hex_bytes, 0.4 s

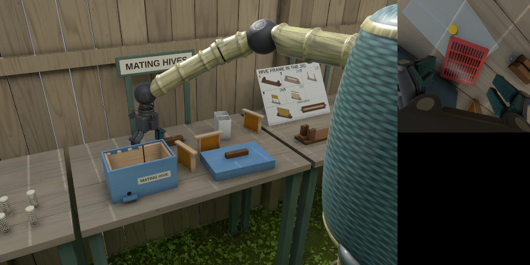R -221 627 1150, -4 100 3, 67 1 74, 112. Base. Camera 1553, -1 44 90, 100 2 0

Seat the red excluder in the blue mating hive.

7CC7D59107DC76885A000800800800
